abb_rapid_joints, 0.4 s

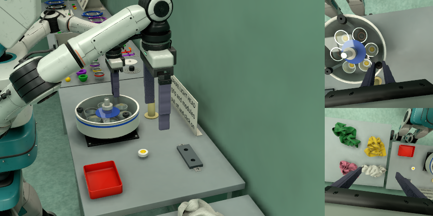R joints 145 44 -126 58 -61 115 -172, 462 -423 403, 0 0 -100, 0 100 0, 128. L joints 110 54 -108 101 -79 86 -132, 465 285 123, 0 0 -100, -6 100 0, 24. Torso joints 365. Camera 246 -1251 866, 24 85 -47, 96 -27 0
T_ROB_R: MoveAbsJ [145.1,43.6,-125.7,57.6,-61.3,115.1,-171.9], vmax, fine, tool0;
T_ROB_R: g_MoveTo 128.0;
T_ROB_L: MoveAbsJ [109.8,54.1,-108.4,100.8,-78.9,85.7,-132.2], vmax, fine, tool0;
T_ROB_L: g_MoveTo 24.5;
Set_torso [364.9];

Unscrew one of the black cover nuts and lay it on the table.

T_ROB_R: MoveAbsJ [145.1,43.7,-125.7,57.7,-61.3,115.0,-171.8], vmax, fine, tool0;
T_ROB_L: MoveAbsJ [111.4,53.9,-110.7,101.0,-78.3,84.4,-83.5], vmax, fine, tool0;
T_ROB_L: g_MoveTo 14.6;
